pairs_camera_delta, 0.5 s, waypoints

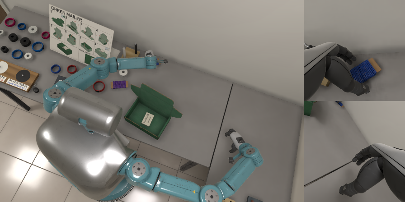R 414 223 1275, -6 36 93, -10 -93 36, 72, tips 15 3 125, 21 90 126, 4 91 125. L 3 -257 1552, 14 30 94, 31 89 -33, 72, tips 15 -3 125, 21 -90 126, 4 -90 125. Base. Camera 1381, 5 -36 -93

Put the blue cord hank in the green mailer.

R: position x=+0 y=+1 z=-1 grip=+1 thumb thumb_x=+0 thumb_y=+0 thumb_z=+0 index index_x=+0 index_y=+0 index_z=+0 middle middle_x=+0 middle_y=+0 middle_z=+0 | L: position x=-1 y=+4 z=+11 rotation rx=+0.0 ry=-0.1 rz=+0.4 grip=-8 thumb thumb_x=+0 thumb_y=-4 thumb_z=+0 index index_x=+0 index_y=+4 index_z=+0 middle middle_x=+0 middle_y=+5 middle_z=+0 | base forward=+0 left=+0 turn_left=+0.0
